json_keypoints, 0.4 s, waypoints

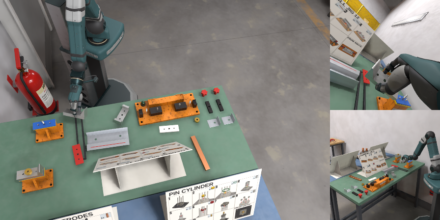R 249 -502 144, 20 -48 -85, 23 -82 52, 20, tips 16 23 125, 16 71 125, 6 45 62. Base. Camera 841 -922 1259, -15 49 -86, 91 41 7
{"arm": {"points": [224.5, -443.7, 246.4, 243.9, -485.1, 133.6, 253.3, -518.1, 154.5], "thumb": [15.8, 22.8, 124.6], "index": [15.5, 71.5, 125.3], "middle": [6.2, 44.7, 62.4]}, "base": [0.0, 0.0, 0.000]}

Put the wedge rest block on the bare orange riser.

{"arm": {"points": [163.9, -525.2, 281.1, 174.1, -552.9, 164.1, 176.9, -576.3, 172.6], "thumb": [16.2, 50.7, 115.6], "index": [18.9, 47.0, 117.4], "middle": [6.2, 44.7, 62.3]}, "base": [-0.2, 0.0, 0.000]}
